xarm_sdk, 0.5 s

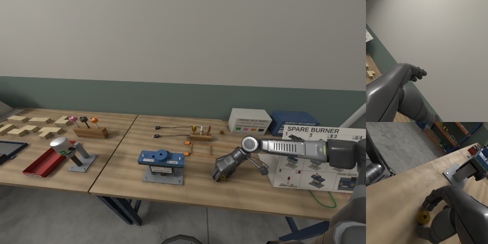R 320 -292 835, 0 0 -100, 1 100 0, 40, tips 15 19 124, 24 74 125, 6 74 125, -10 40 66, -22 39 60. L 332 183 1448, 71 -70 -8, -70 -68 -19, 96, tips 15 12 123, 21 -106 124, 4 -106 125, -13 -107 122, -28 -104 102. Base. Head -15 38. Camera 82 -23 1429, 75 -20 -63, -26 -97 0
right.set_servo_cartesian([319.8, -291.9, 835.2, -179.9, -0.2, 179.6])
right.set_gripper_position(352)
right.move_thumb(15.0, 19.4, 124.4)
right.move_index(23.7, 74.2, 125.3)
right.move_middle(6.5, 74.1, 125.4)
right.move_ring(-9.9, 40.0, 66.2)
right.move_little(-21.6, 39.2, 59.7)
left.set_servo_cartesian([331.7, 183.2, 1447.7, -113.1, -77.8, -112.4])
left.set_gripper_position(850)
left.move_thumb(15.0, 12.0, 123.1)
left.move_index(21.1, -105.6, 124.2)
left.move_middle(4.0, -106.2, 125.3)
left.move_ring(-12.6, -106.9, 121.5)
left.move_little(-28.2, -104.4, 102.2)
base.move(0.0, 0.0, 0.0)
head.move(-15.0, 37.9)

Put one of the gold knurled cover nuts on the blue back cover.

right.set_servo_cartesian([319.9, -291.8, 834.7, -179.9, -0.1, 179.6])
right.set_gripper_position(257)
right.move_thumb(15.0, 24.3, 124.4)
right.move_index(23.7, 69.2, 125.3)
right.move_middle(6.5, 69.0, 125.3)
right.move_ring(-10.7, 40.0, 66.2)
right.move_little(-21.0, 39.0, 59.2)
left.set_servo_cartesian([331.3, 183.3, 1447.8, -113.0, -77.8, -112.4])
